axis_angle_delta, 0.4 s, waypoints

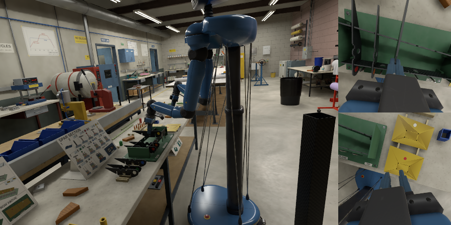R 423 -350 1002, 31 15 -94, 43 -90 0, 26. L 506 54 914, 20 0 -98, 0 -100 0, 4. Base. Camera -81 1411 1434, 28 -93 -25, -96 -27 -9

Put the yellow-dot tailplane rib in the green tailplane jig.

right position: 0.0 0.1 0.0
left position: 0.0 0.0 -2.1; rotation: -0.31 -0.92 0.24 0.1; gripper: 0.0
base: 0.0 0.0 0.0
